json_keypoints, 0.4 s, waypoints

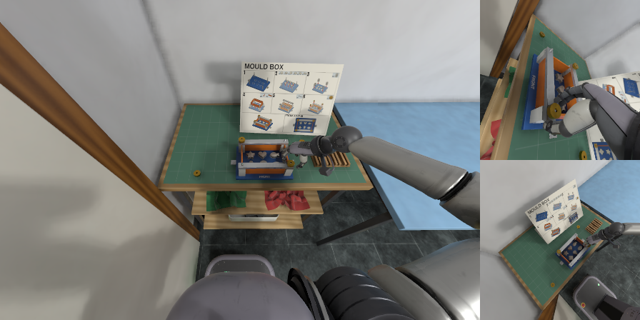R 456 -192 866, 0 0 -100, 59 81 0, 38, tips 13 15 105, 20 64 106, 6 68 106, -9 34 55. Base. Head 0 54. Camera 123 -2 1351, 58 0 -81, 0 -100 0
{"arm": {"points": [456.8, -192.8, 986.3, 439.1, -216.0, 866.3, 473.6, -168.9, 866.3], "thumb": [12.7, 14.8, 104.6], "index": [20.3, 63.6, 105.6], "middle": [5.6, 67.9, 105.8], "ring": [-8.5, 33.9, 55.1]}, "base": [0.0, 0.0, 0.000], "head": [-0.001, 0.949]}

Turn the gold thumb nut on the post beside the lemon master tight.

{"arm": {"points": [459.1, -190.0, 986.3, 442.1, -212.4, 866.3, 475.5, -167.0, 866.3], "thumb": [12.8, 14.6, 104.6], "index": [20.2, 63.4, 105.6], "middle": [5.1, 64.5, 105.3], "ring": [-8.5, 34.1, 55.1]}, "base": [-0.2, -0.1, 0.000]}
